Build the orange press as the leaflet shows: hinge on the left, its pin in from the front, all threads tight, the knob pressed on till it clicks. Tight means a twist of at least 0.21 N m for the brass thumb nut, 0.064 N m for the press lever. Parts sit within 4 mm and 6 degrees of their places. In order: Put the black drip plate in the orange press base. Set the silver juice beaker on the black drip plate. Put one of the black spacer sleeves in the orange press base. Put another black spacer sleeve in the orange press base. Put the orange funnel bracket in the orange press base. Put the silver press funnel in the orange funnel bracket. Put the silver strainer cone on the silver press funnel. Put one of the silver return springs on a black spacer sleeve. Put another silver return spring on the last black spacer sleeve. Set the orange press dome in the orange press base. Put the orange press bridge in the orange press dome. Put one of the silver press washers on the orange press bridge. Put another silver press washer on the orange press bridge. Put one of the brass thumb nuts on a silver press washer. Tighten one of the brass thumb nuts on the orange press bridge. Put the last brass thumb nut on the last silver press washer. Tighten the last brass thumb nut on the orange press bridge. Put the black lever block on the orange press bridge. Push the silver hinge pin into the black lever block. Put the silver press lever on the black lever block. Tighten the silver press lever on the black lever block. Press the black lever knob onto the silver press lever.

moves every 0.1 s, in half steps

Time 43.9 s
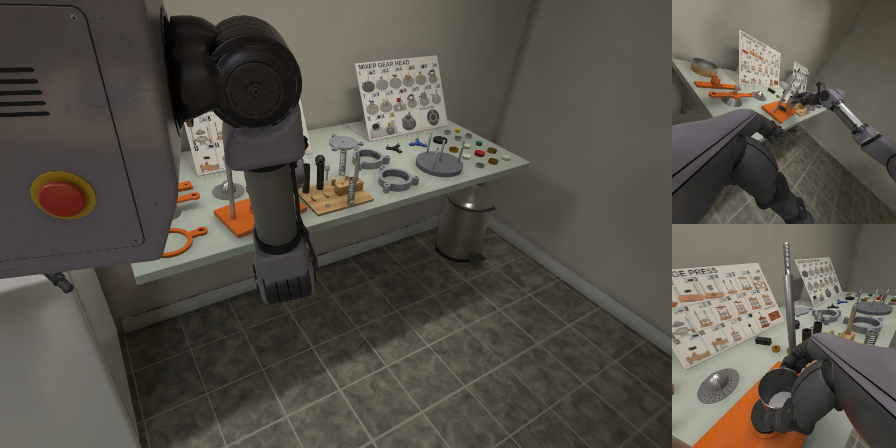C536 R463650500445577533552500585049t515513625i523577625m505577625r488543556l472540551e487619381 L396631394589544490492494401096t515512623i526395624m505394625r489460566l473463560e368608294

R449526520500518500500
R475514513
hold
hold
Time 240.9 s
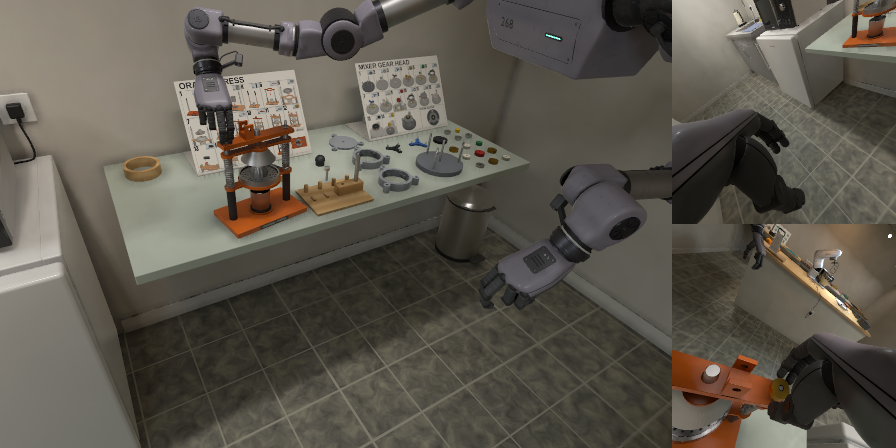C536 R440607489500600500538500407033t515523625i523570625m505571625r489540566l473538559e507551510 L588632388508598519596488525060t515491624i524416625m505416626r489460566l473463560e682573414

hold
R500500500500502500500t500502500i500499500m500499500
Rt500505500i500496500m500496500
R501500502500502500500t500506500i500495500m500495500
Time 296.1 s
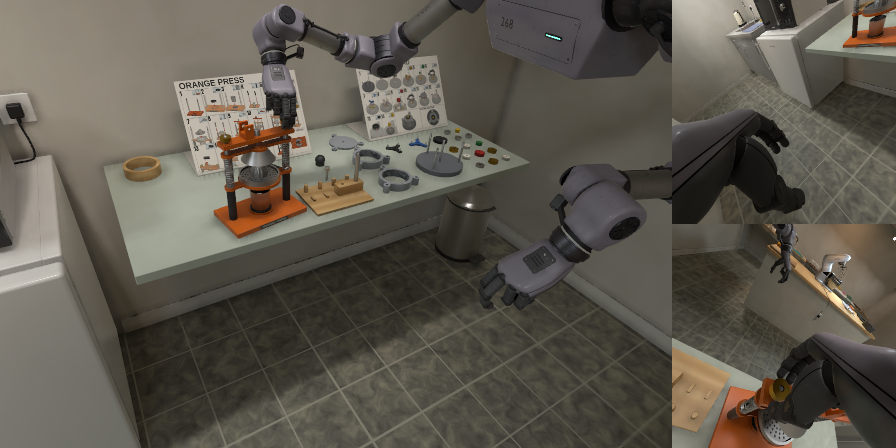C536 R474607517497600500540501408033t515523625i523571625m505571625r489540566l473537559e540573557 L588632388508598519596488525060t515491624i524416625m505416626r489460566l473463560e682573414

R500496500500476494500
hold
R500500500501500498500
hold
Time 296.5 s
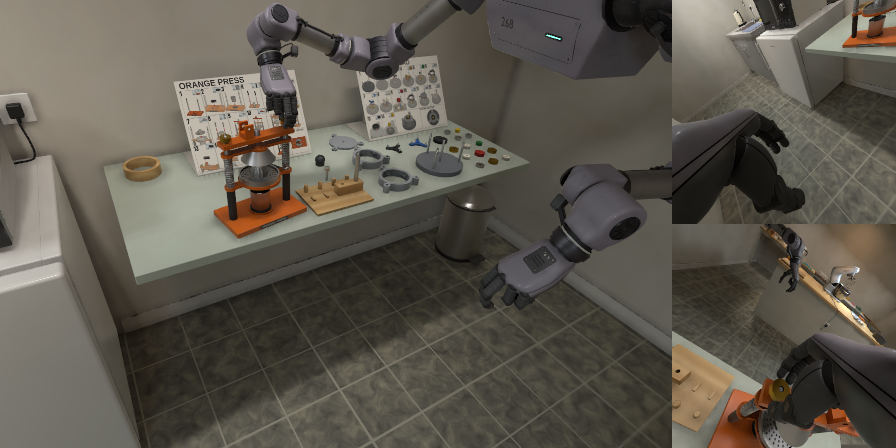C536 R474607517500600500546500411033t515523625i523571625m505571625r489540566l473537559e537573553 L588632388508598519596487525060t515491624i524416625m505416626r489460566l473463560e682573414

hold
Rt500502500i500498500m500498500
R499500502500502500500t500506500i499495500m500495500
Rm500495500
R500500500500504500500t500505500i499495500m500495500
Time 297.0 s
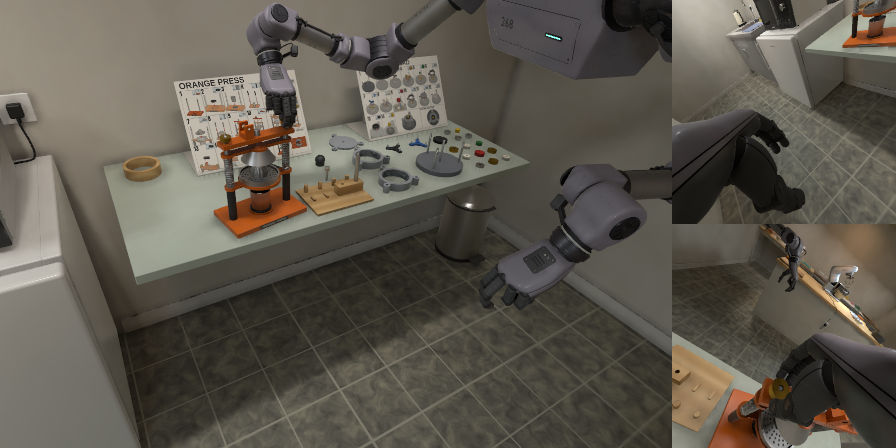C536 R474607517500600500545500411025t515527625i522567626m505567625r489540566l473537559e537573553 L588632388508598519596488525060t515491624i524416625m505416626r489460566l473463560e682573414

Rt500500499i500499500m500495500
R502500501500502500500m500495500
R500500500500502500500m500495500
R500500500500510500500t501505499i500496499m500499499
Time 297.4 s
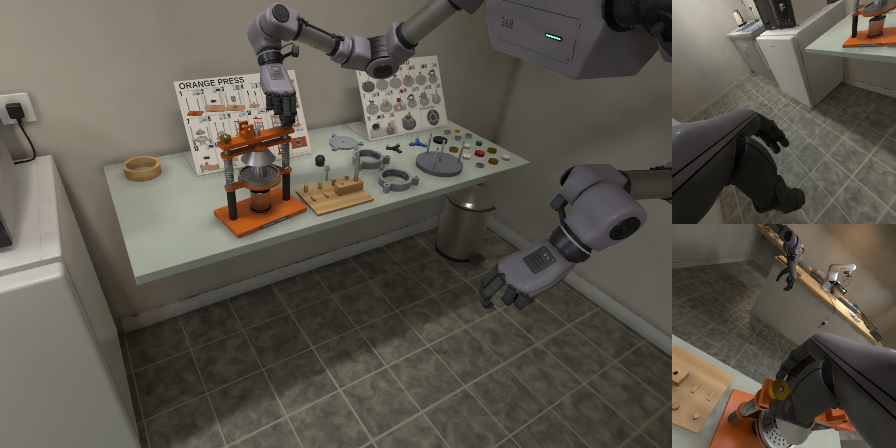C536 R474607517500600500543500410024t515526624i522566626m505563626r489540566l473537559e537573554 L588632388508598519596488525060t515491624i524416625m505416626r489460566l473463560e682573414

R500502500500548500500t501513498i499493499m500496498r500501498l500500498
R499502502502590501500t502519496i499491498m500494497r500500497
R501500502500608500500t502519495i499491497m500493497l500500497
R502502499498610501500t502517495i499490497r500500497
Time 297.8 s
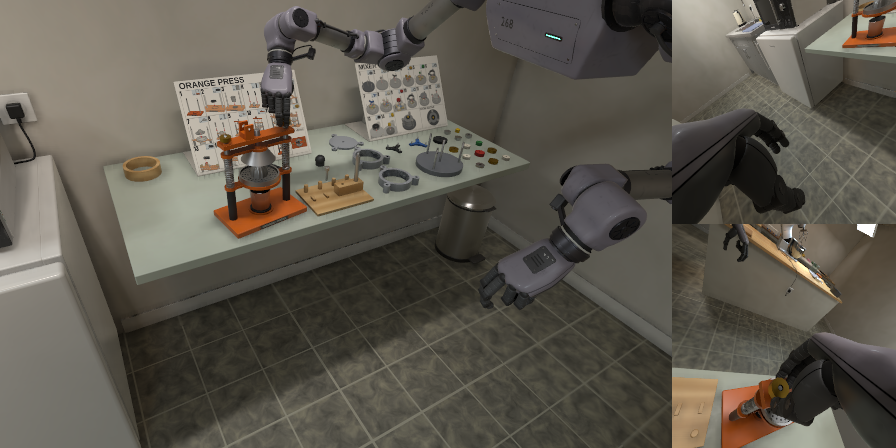C536 R474607517500600501491501400020t514529624i522565626m505563625r489540563l473537557e548569568 L588632388508598520596487525060t515491624i524416625m505416626r489460566l473463560e683573413

R501502498498612501500r500500497l500500498
R501500496498614501500t503516495l500500498
R501500496499614502500r500500497l500500498
R499500496499612504500
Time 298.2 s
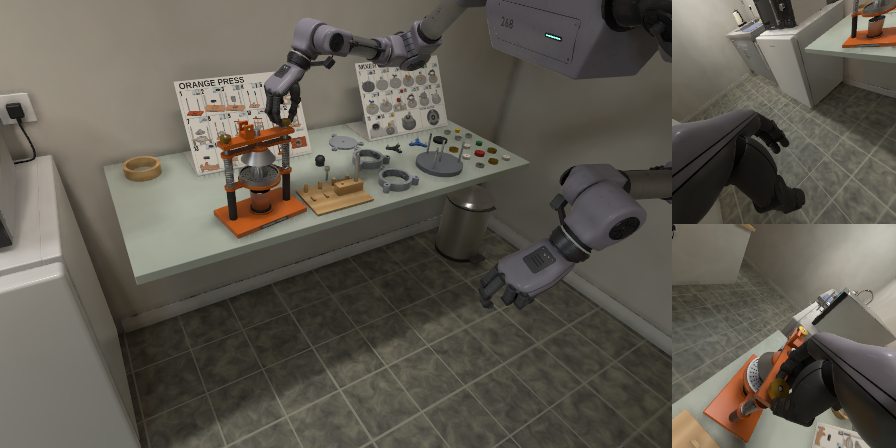C536 R474607518501600501420501439020t514528624i522564625m505562625r489540560l473537555e562574570 L588632389508598520596487525060t515491624i524416625m505416626r489460566l473463560e682573414

R497500495499612504500r500501497l500501498
R497500497499612502500
R497500497502614501500
R497498495502614501500t505519495i499494498m500496498r500501499l500501498
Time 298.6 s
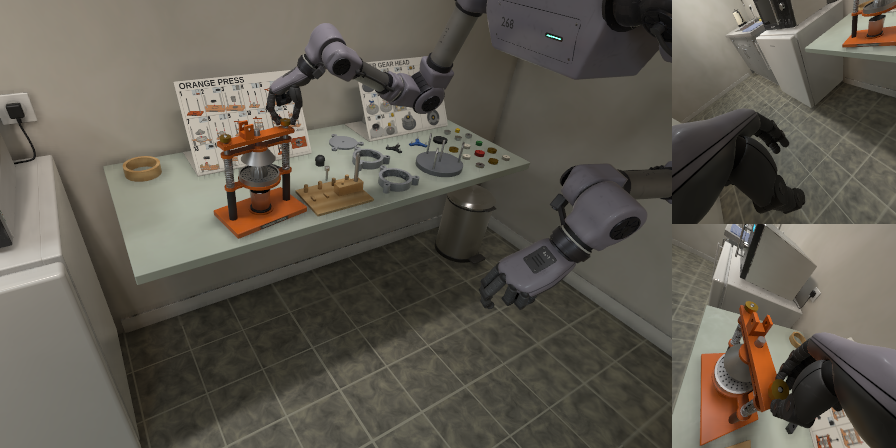C536 R474607518500600499402500518020t513527624i522563625m505560624r488541557l473538553e568593537 L588632388508598519596487525060t515491624i524416625m505416626r489460566l473463560e682573414

R497498495502612501500
R497500497502612501500
R495498497502612501500t506519495r500501499l500501499
R495498497502604501500
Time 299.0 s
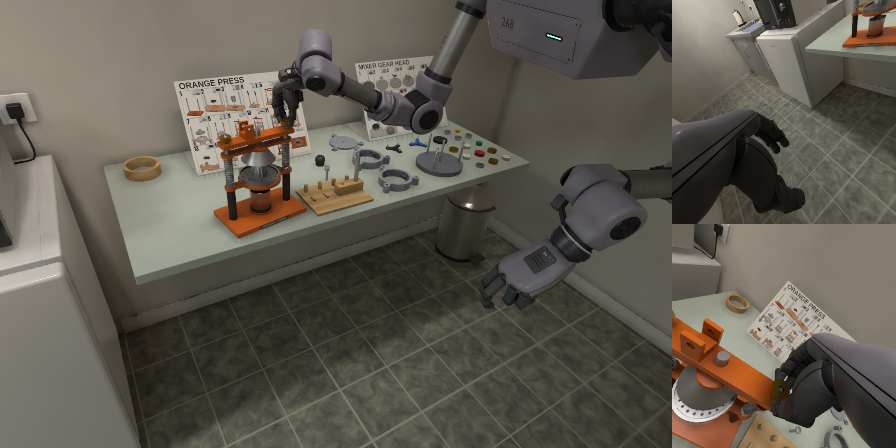C536 R474607518500600499447501585021t513527624i522563625m505561625r488542556l472539551e560594511 L588632388508598519596487525060t515491624i524416625m505416626r489460566l473463560e682573414

R493498496502566501500
R492498498502524501500
hold
hold
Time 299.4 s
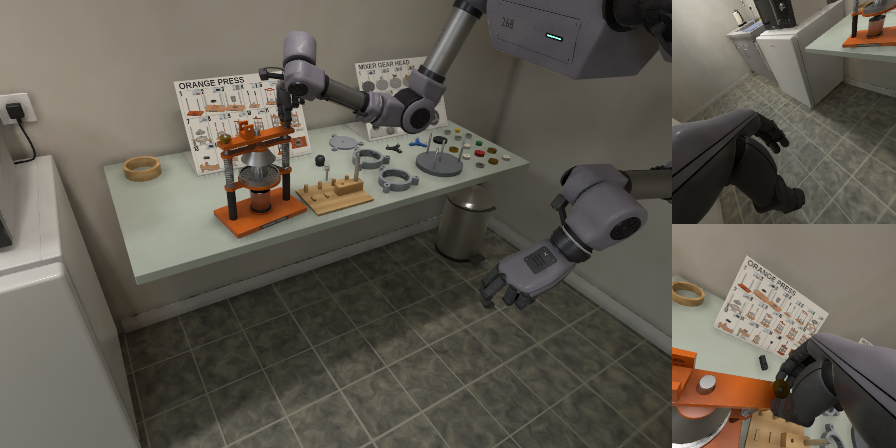C536 R474607517500600500474500596020t513528624i522564625m505562625r488543556l472540551e554592506 L588632388508598519596487525060t515491624i524416625m505416626r489460566l473463560e682573414

R492498498500498500500t505514496i499494498m500495498
Rt502505499i500498499m500498499
R492498498500498500500t500499500i500501500m500501500
R492498498500490500500
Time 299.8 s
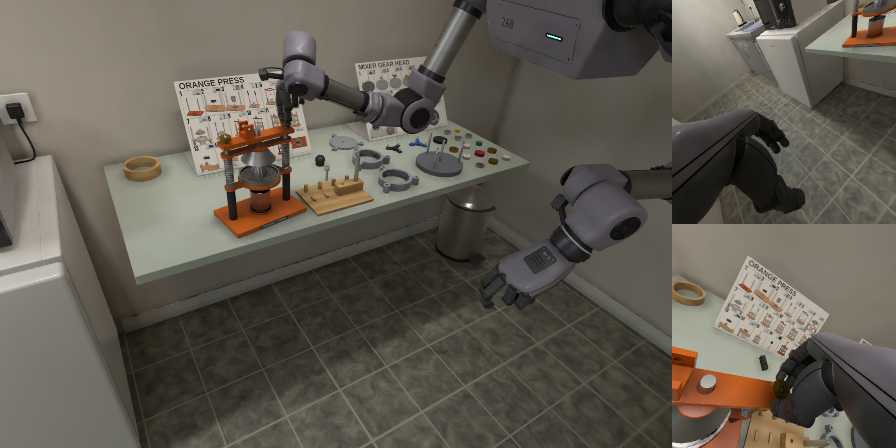C536 R474607517500600500473500596022t513526624i522564625m505563625r488543556l472540551e554592506 L588632388508598519596487525060t515491624i524416625m505416626r489460566l473463560e682573414

R494500498500454500500t501499500i500501500m500501500
R498500499500414500500t501500500i500502500
R502500501500396500500t501498499i500503500m500502499
R500500500499394502500t501496499i500505500m500506499r500499503l500499502
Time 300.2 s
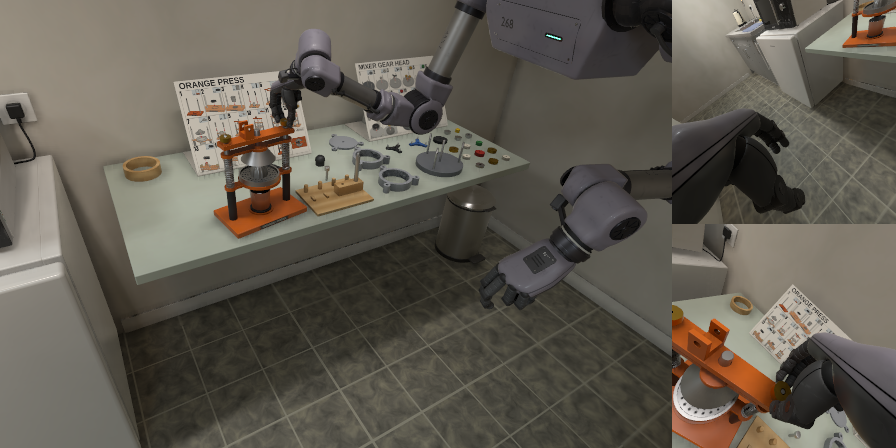C536 R473607517501600500428500569026t513524624i522566625m505565625r488543556l472540551e563595515 L588632388508598519596487525060t515491624i524416625m505416626r489460566l473463560e682573413

R500500500499394502500t501497500m500506500r500498506l501498505
R502498501500392500500r500497507l501497506
R500498500498392499500t501500501r500499506l500498505
R500498500496392499500t501502500r500500504l500500504
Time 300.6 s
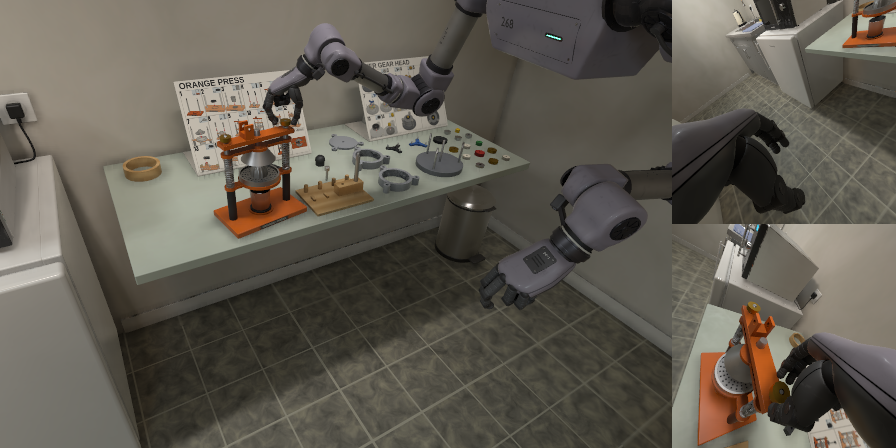C536 R473607517500600502400500496034t515521624i523570625m505570625r489540563l473537556e568591544 L588632388508598520596487525060t515491624i524416625m505416626r489460566l473463560e683573413

R502500499496392499500r500500503
R504500499498390499500
R502500501496392499500t500501500l500500501
R499498502497396497500
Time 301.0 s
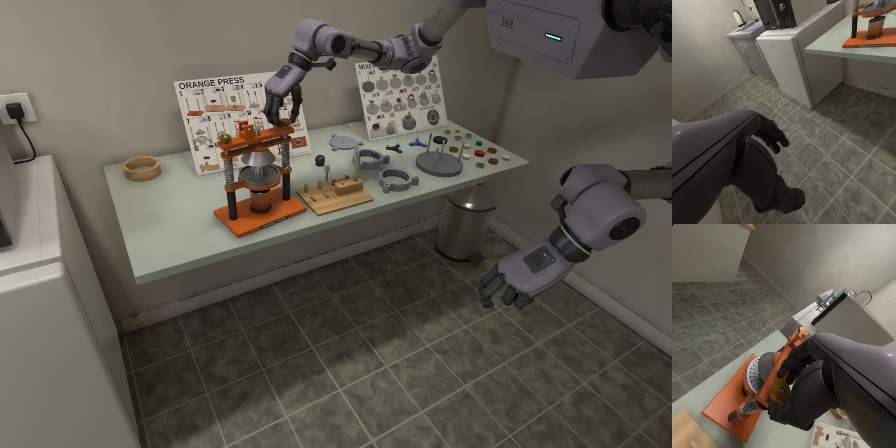C536 R474607517500600502434501425033t515523624i523570625m505570625r489540566l473538559e560571572 L588632389508598520596487525060t515491624i524416625m505416626r489460566l473463560e683573413

R497498503499394498500
R498498501498392499500
R500498500497390497500
R500498500499396498500
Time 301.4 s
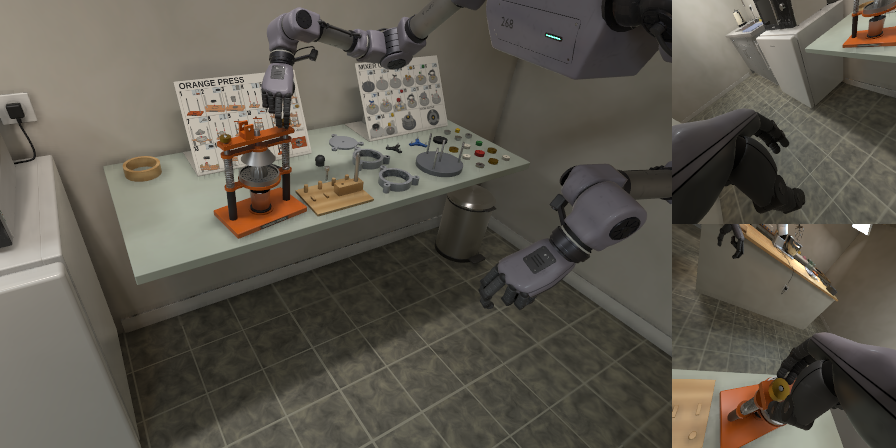C536 R474607517499600500507501400032t515523624i523570625m505570625r489540566l473538559e545570564 L588632388508598519596488525060t515491624i524416625m505416626r489460566l473463560e682573414

R500498500501424498500
R502500501501452498500
R502500501501478496500
hold
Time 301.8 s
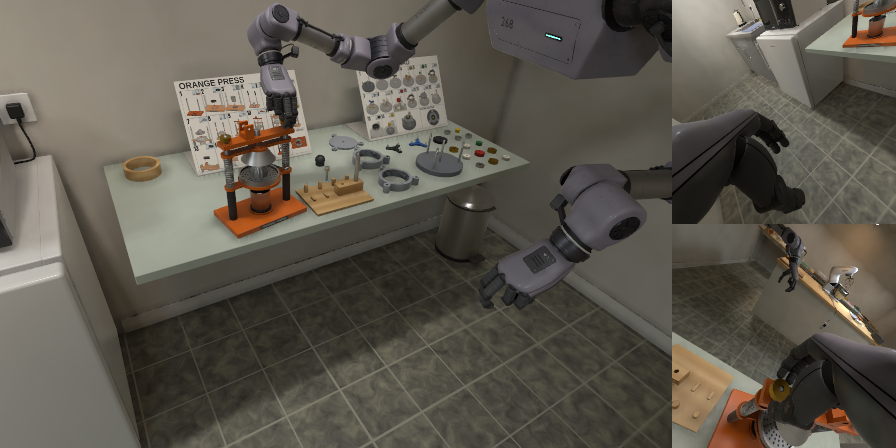C536 R474607517500600499546500411032t515523624i523570625m505570625r489540566l473538559e537573553 L588632388508598519596488525060t515491624i524416625m505416626r489460566l473463560e682573414

hold
R499500502502500501500
hold
R500500500
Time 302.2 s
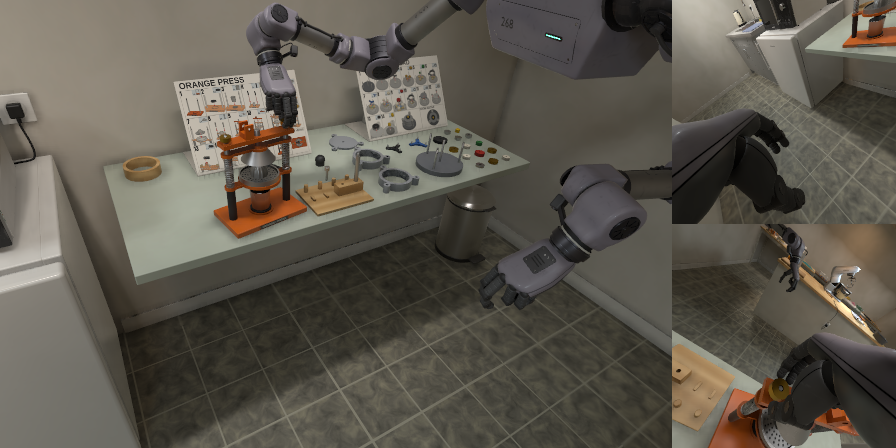C536 R474607517500600500546500411032t515523624i523570625m505570625r489540566l473538559e537573553 L588632388508598519596488525060t515491624i524416625m505416626r489460566l473463560e682573414

Rt500501500m500499500
Rt500504500i500496500m500496500
R500500500500502500500
Rt500504500m500496500
R500502500500504500500t500504500i500496500m500496500
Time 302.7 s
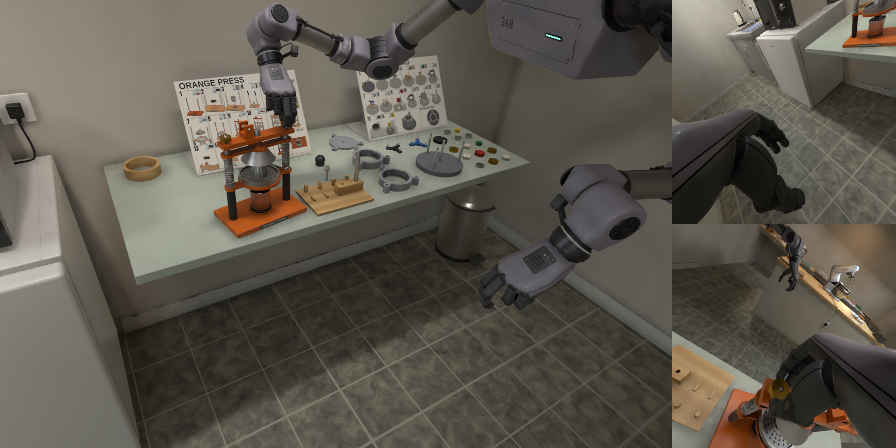C536 R474607517500600500545500411025t515527624i522567625m505566625r489540566l473538559e537573553 L588632388508598519596488525060t515491624i524416625m505416626r489460566l473463560e682573414

Rt500504500m500496500
R502500501500502500500t500499500i500501500m500496500
R500500500500502500500m500496500
R500500500500510500500t500504499i500498500m500499500
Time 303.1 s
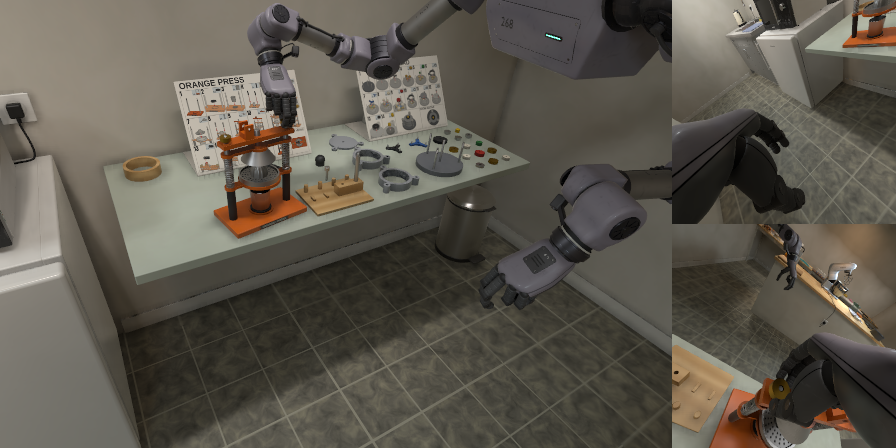C536 R474607517500600500542500409024t515526625i522567625m505563625r489540566l473538559e537573553 L588632388508598519596488525060t515491624i524416625m505416626r489460566l473463560e682573414

R500500500500548500500t501511498i500494499m500497499r500500499l500500499
R499502502500588500500t501512497m500497498r500500497l500500497
R501502502500610500500t501510498
R502500501498612501500t502510497i500494498m500496498r500500497
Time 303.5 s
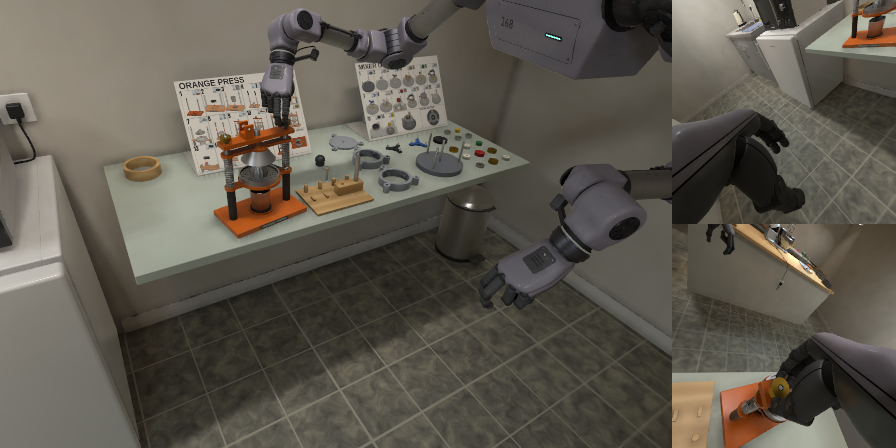C536 R474607517501600502479502402021t514529624i522566625m505563625r489540563l473538557e548570567 L588632388508598520596487525060t515491624i524416625m505416626r489460566l473463560e683573413

R501500498498614501500t502511497i499493498m500495498r500500497l500500498
R501500496498610501500t503513497i499492498m500494498l500500498
R499500496499610504500t503515496r500500497l500500498
R499500496499614504500t504518495i499492498m500494498r500501497l500501498
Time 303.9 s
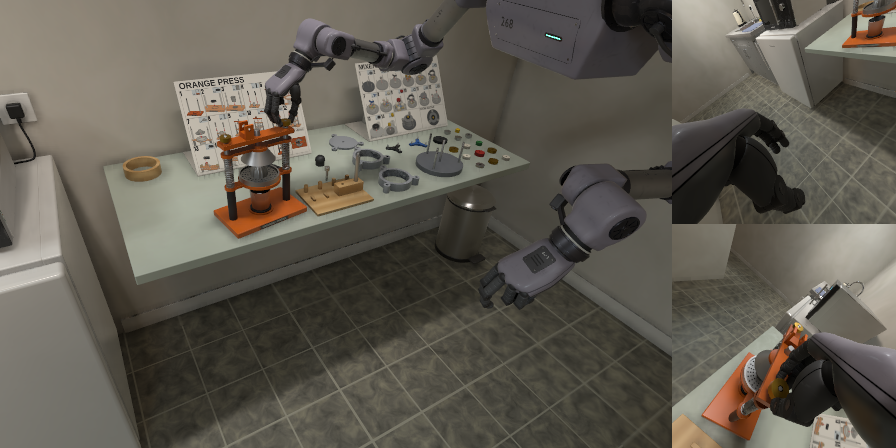C536 R474607518501600500415501447020t514528624i522564625m505561624r489540560l473538554e562574570 L588632389508598519596487525060t515491624i524416625m505416626r489460566l473463560e682573414

R499500496499616502500l500501498
R497498497499612502500m500495498r500501498l500501498
R497498497501612502500r500501498l500501498
R497500497502612501500
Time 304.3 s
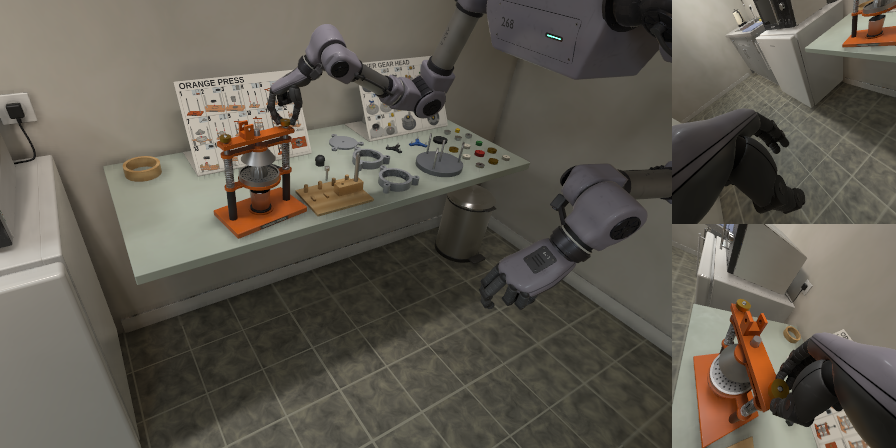C536 R474607518500600499404500528020t514528624i522564625m505561624r488541557l473539552e568593538 L588632388508598519596487525060t515491624i524416625m505416626r489460566l473463560e682573414

R495500495502614499500
R495498495502612499500m500496498r500502499l500501499
R495498497502614501500
R495498497504606501500
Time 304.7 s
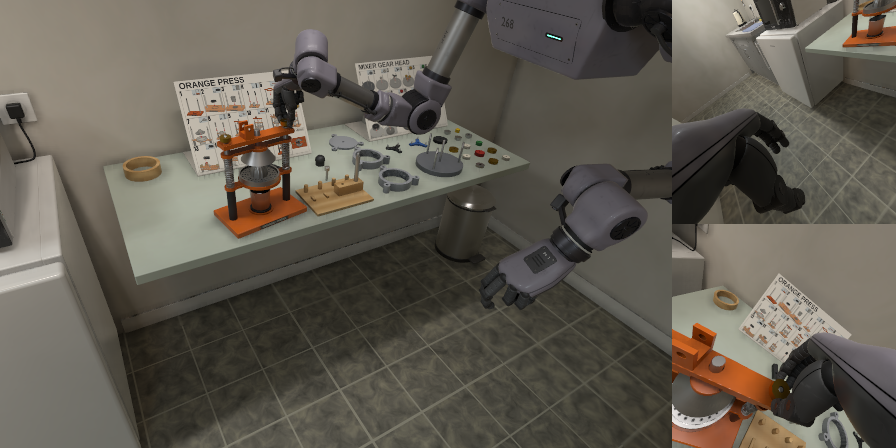C536 R474607518500600499447501585020t513528624i522564625m505561624r488543556l472540551e559594511 L588632388508598519596487525060t515491624i524416625m505416626r489460566l473463560e682573414

R493498496504564501500t507519494
R492498498502524501500
hold
hold
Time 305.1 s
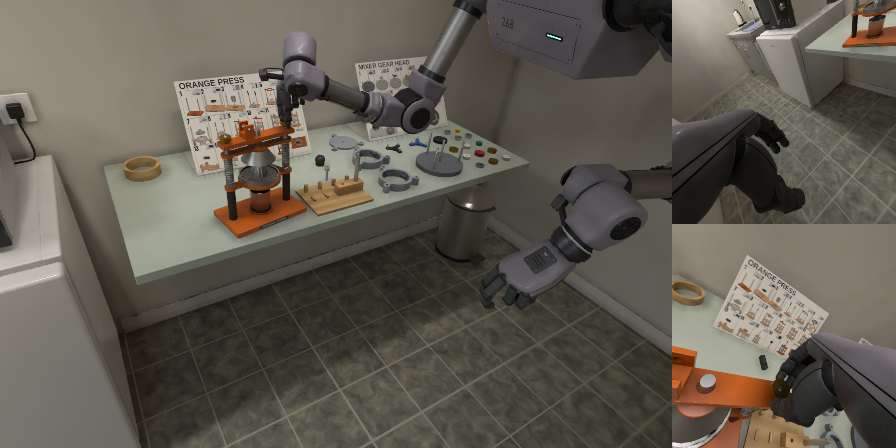C536 R474607517500600500473500596020t513528624i522564625m505562624r488543555l472540551e554592506 L588632388508598519596487525060t515491624i524416625m505416626r489460566l473463560e682573414

Rt505514497i499495499m500496499
R492498500500498500500t502505499i500498499m500499499
Rt500499500i500501500m500501500
R492498498499490502500
R494498498499452502500t501500500i500501500m500501500
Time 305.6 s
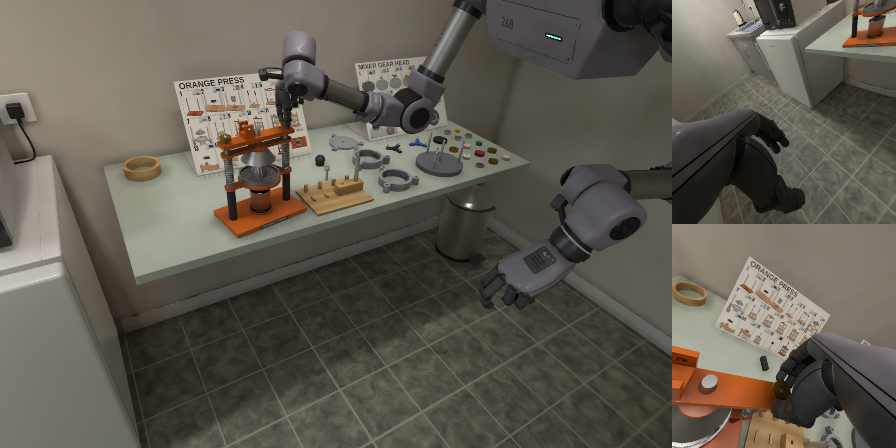C536 R474607517500600500470500595024t512525624i522565625m505564625r488543555l472540551e554592507 L588632388508598519596488525060t515491624i524416625m505416626r489460566l473463560e682573414

R498500499500414500500t501500500i500502500m500501500
R500500500500396500500t501498499i500504500m500502499
R500500500500394500500t501497500i500505501m500506500r500499503l500499502
R500498500500390500500i500504500r500499505l501498505
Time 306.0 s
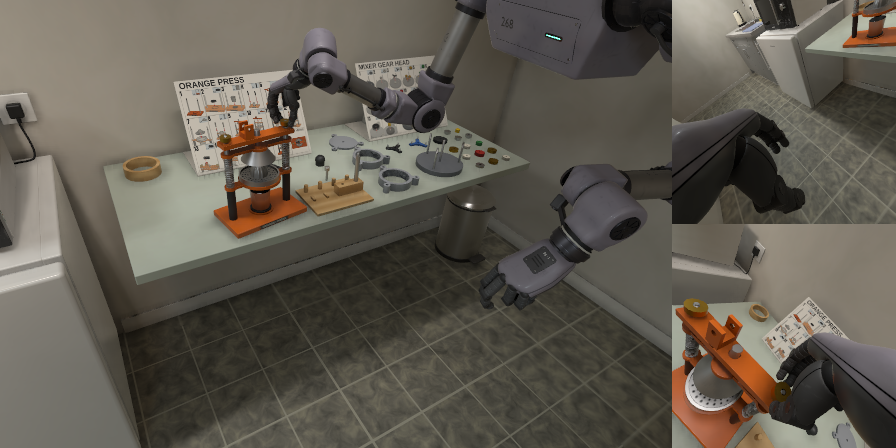C536 R473607517501600500415500553030t514523624i522568625m505567624r488543556l472540551e565595520 L588632388508598519596487525060t515491624i524416625m505416626r489460566l473463560e683573413

R502498501499392502500t501498500i500502500r500499505l501498507
R500498500498392501500t501500500r500499505
R502500501498392499500t501501500r500499505l500500504
R502500501498394499500r500499504l500500502
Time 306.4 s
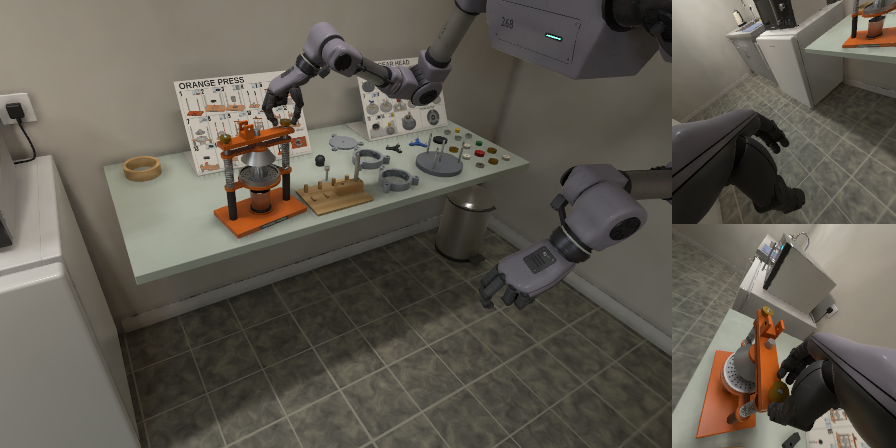C536 R473607517500600502403500476034t515522624i523570625m505571625r488542563l473538558e567586554 L588632388508598520596487525060t515491624i524416625m505416626r489460566l473463560e683573413

R502500499497392497500r500499503
R502500501497392497500r500499502
R499498502496392499500
R499498502498394499500
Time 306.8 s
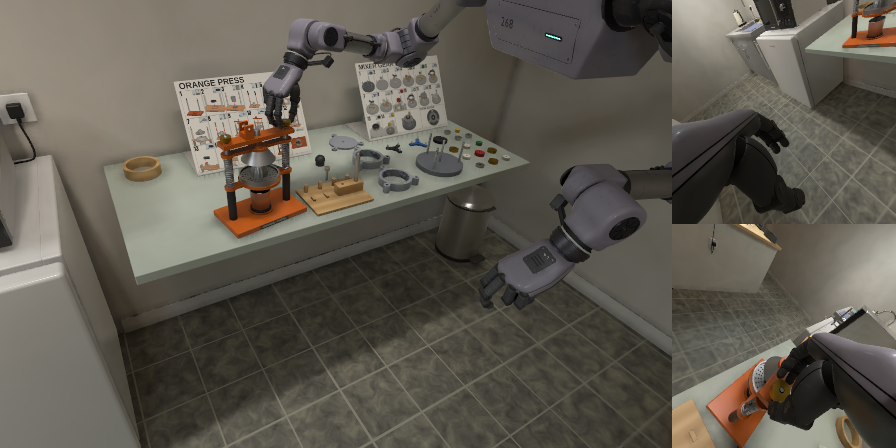C536 R474607517500600501450501413033t515523624i523570625m505571625r489540566l473538559e557568573 L588632389508598520596488525060t515491624i524416625m505416626r489460566l473463560e683573413

R499498502498394499500
R498498499499392498500
R500498500499394498500
R501498498499422498500
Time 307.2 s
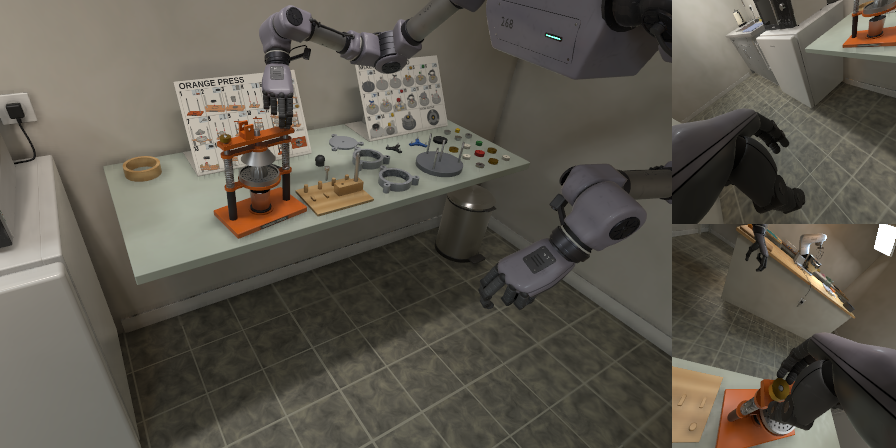C536 R474607517499600500525500403033t515523624i523570625m505571625r489540566l473538559e542572560 L588632388508598519596488525060t515491624i524416625m505416626r489460566l473463560e682573414

R500498500501452498500
R499500502503478497500
hold
hold
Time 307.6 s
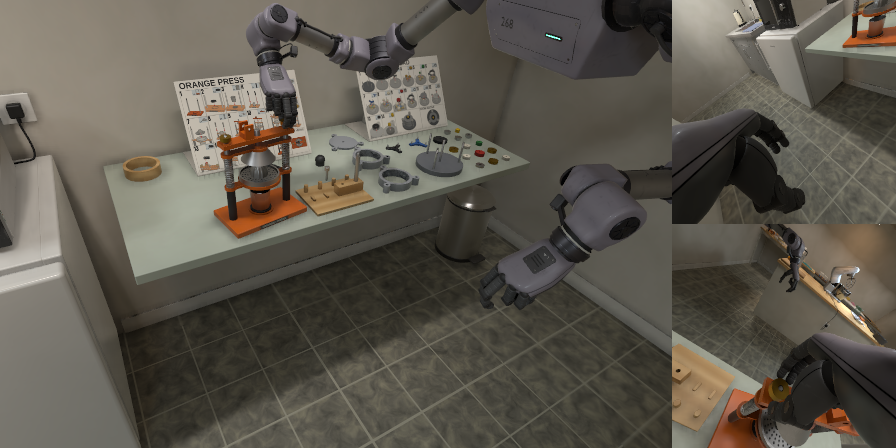C536 R474607517500600500546500411033t515523624i523570625m505571625r489540566l473538559e537573552 L588632388508598519596488525060t515491624i524416625m505416626r489460566l473463560e682573414

R502500501500500500500
hold
hold
Rt500502500i500499500m500499500
R500500500500502500500t500505500i500496500m500496500
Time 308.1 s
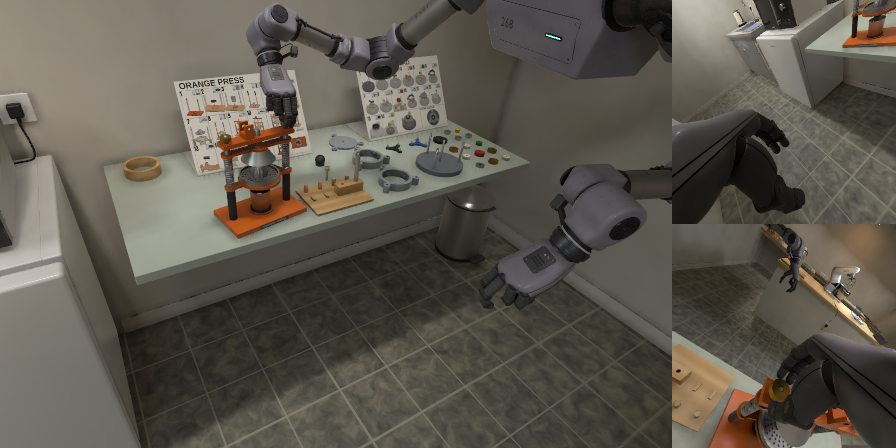C536 R474607517500600500546500411032t515524624i523570625m505570625r489540566l473538559e537573552 L588632388508598519596488525060t515491624i524416625m505416626r489460566l473463560e682573414

R500500500500504500500
Rt500504500i500496500m500496500
R500500500500502500500t500504500i500496500m500496500
R500502500500504500500t500499500i500496500m500496500
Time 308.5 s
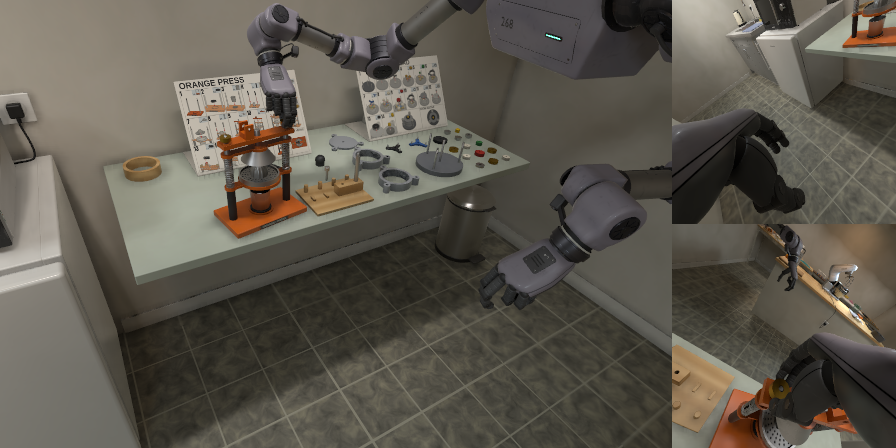C536 R474607517500600500544500410024t515527625i522566625m505566625r489540566l473538559e537573553 L588632388508598519596488525060t515491624i524416625m505416626r489460566l473463560e682573414

Ri500501500m500496500
R500500500500510500500i500501500m500496501
R500500500500548500500t500505499i500497499m500499500
R499500502500588500500t501512497i499493498m500497498r500500498l500500498
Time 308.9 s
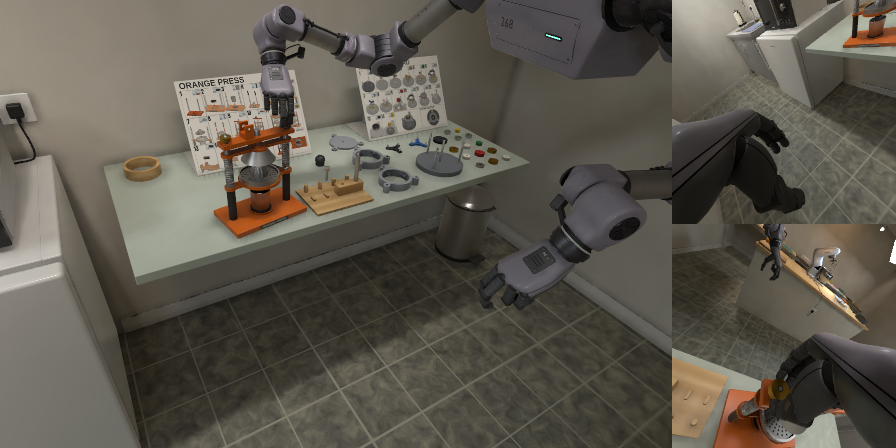C536 R474607517500600501521501402023t514527624i522566625m505563626r489540566l473538559e540572558 L588632388508598519596488525060t515491624i524416625m505416626r489460566l473463560e682573413

R501502502500606500500t501517496i499491498m500495497r500500497
R500500500499612502500t503518495i499490497m500492496l500500497
R501500498499612502500t503516496r500500497
R501500496498610501500r500500497l500500498
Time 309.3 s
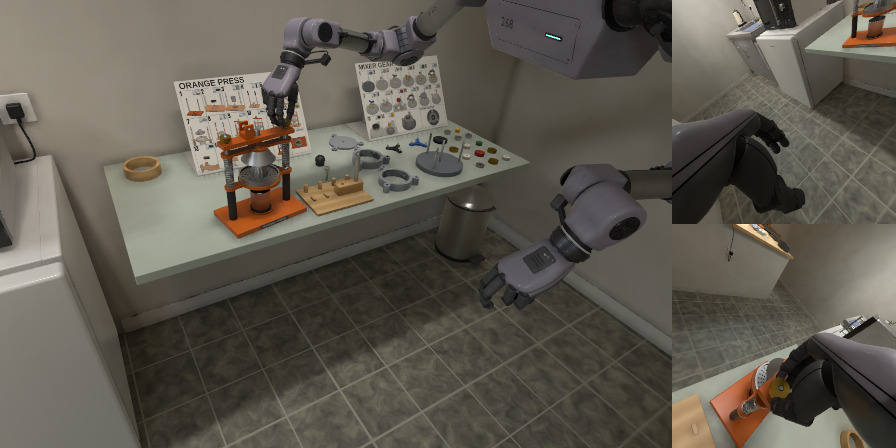C536 R474607517501600502442502418020t514529624i522565625m505562624r489540562l473538556e556568573 L588632389508598520596487525060t515491624i524416625m505416626r489460566l473463560e683573413

R499500496497610503500l500500498
R499500496499610504500t503517495i499491498m500494498r500500497l500500498
R499498496499612502500
R497498497499614502500t504518495i499492498r500501497l500501498
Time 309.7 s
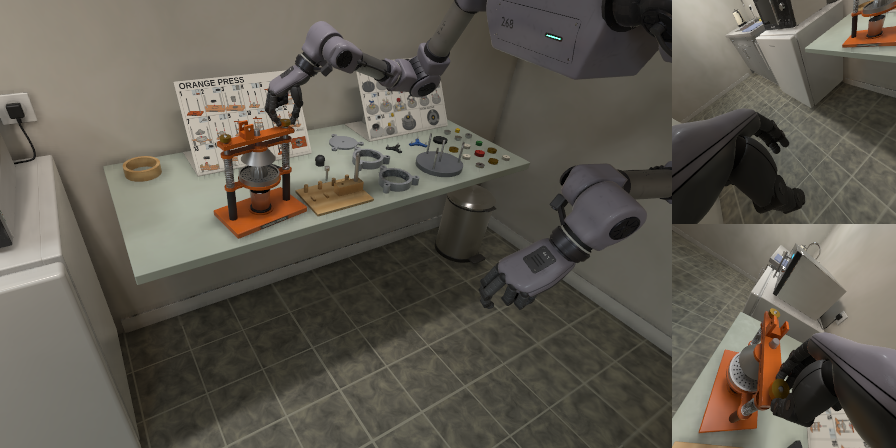C536 R474607517501600499401501486020t513528624i522564625m505561625r489540559l473538554e567585557 L588632389508598519596487525060t515491624i524416625m505416626r489460566l473463560e682573414

R497498497501614502500
R497498497502614501500
R497500497502614501500r500501498l500501498
R495498497502614499500
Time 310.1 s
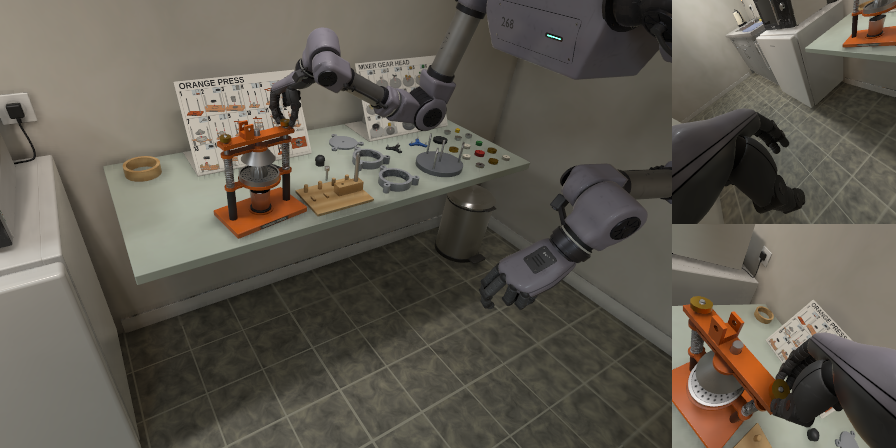C536 R474608518500600499423501564020t513527624i522563625m505561625r488542557l472539552e566595521 L588632388508598519596487525060t515491624i524416625m505416626r489460566l473463560e682573414

R495498497502610499500
R495498497502606501500t506519495m500495498r500501499l500501499
R495498497504566501500
hold
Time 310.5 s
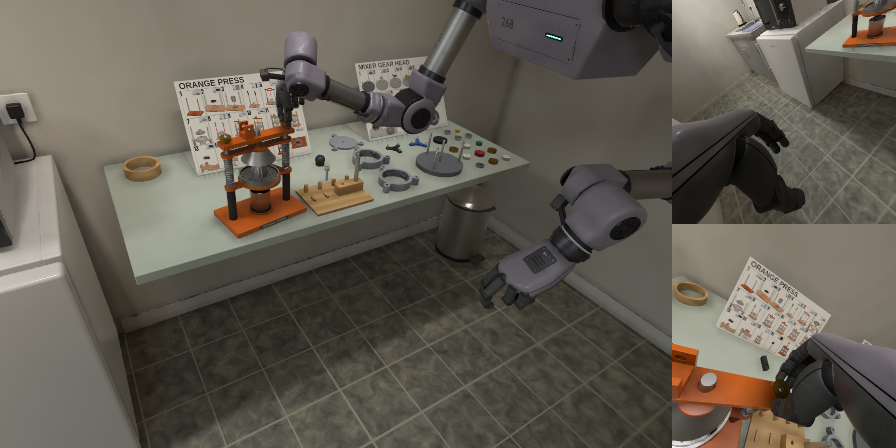C536 R474608517500600500472500596020t513528624i522564625m505562625r488543555l472540551e555592507 L588632388508598519596487525060t515491624i524416625m505416626r489460566l473463560e682573414

R494498498502506501500
R494498498500502500500
hold
Rt505514496i499494498m500496498
R492498498499498502500t502505499i500498499m500499499
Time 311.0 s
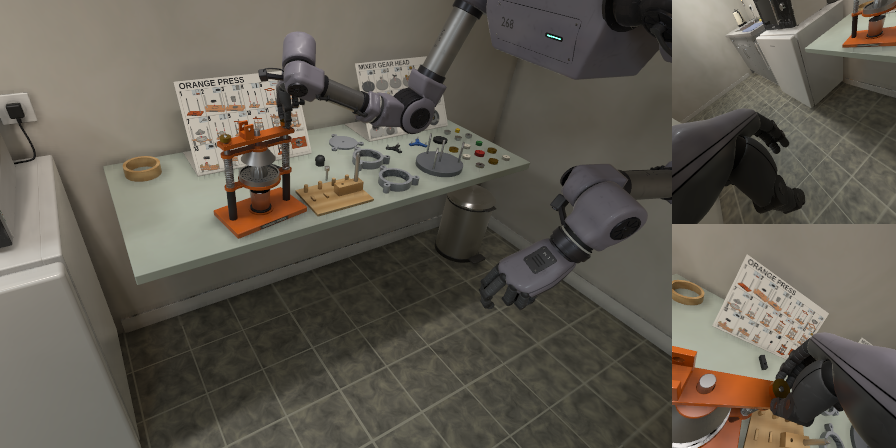C536 R474608517500600500474500596020t514528624i522564625m505562625r488543555l472540550e554592506 L588632388508598519596487525060t515491624i524416625m505416626r489460566l473463560e682573414

Rt500499500i500501500m500501500
R494498500500496500500
R494498498500490500500t500499500i500501500
R496500499500454500500t501500500i500501500m500501500
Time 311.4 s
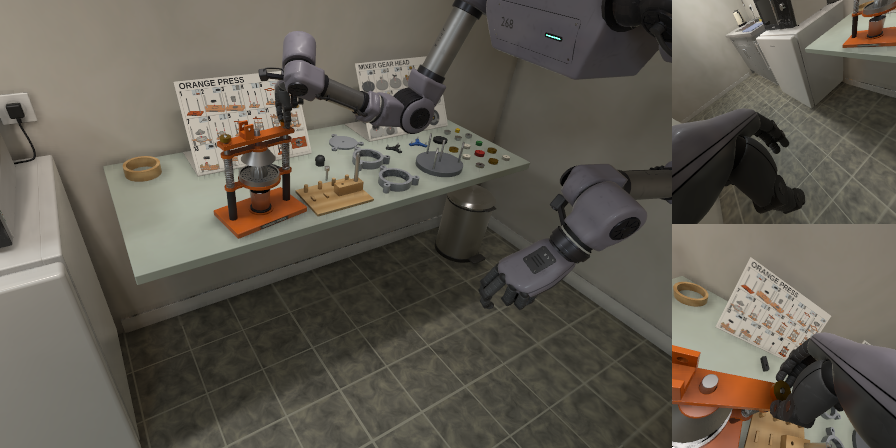C536 R474607517500600500470500595025t513525625i522565625m505564625r488543555l472540550e554592507 L588632388508598519596488525060t515491624i524416625m505416626r489460566l473463560e682573414

R498500499500414500500t501498500i500503500m500503500
R502500501500394500500t502496499i500505500m500507499r500499503l500499502
R502500501500394500500r500497506l500499504
R500500500499394502500t501499500m500504500r500497507l500499505
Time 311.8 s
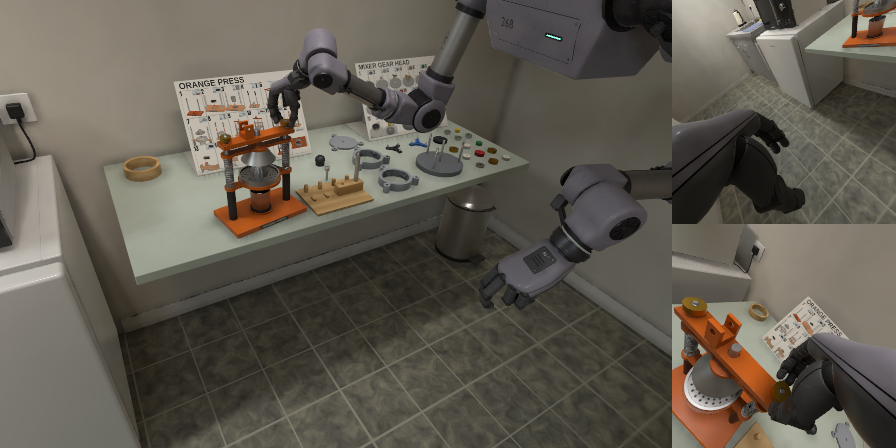C536 R473607517501600500421500562031t514523624i522569625m505568625r488542557l472540551e565595520 L588632388508598520596487525060t515491624i524416625m505416626r489460566l473463560e683573413

R500498500498390501500r500498506l500499505
R502498499498390499500t500502500r500500505l500499504
R502498499498390499500l500499504
R502500499498392499500t500501500
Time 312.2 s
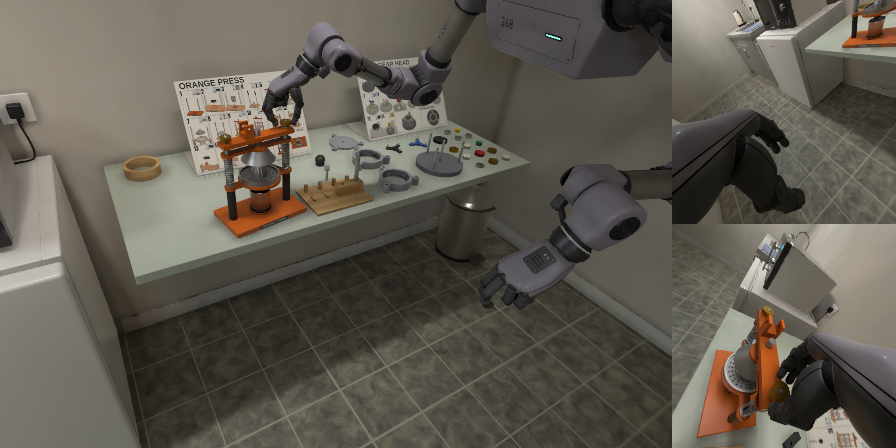C536 R474607517500600502403500476033t515523624i523570625m505571625r489540565l473538558e567586554 L588632388508598520596487525060t515491624i524416625m505416626r489460566l473463560e683573413

R502500501498392499500r500500501
R499500502497394497500
R499498502497394497500
R498496501496394499500
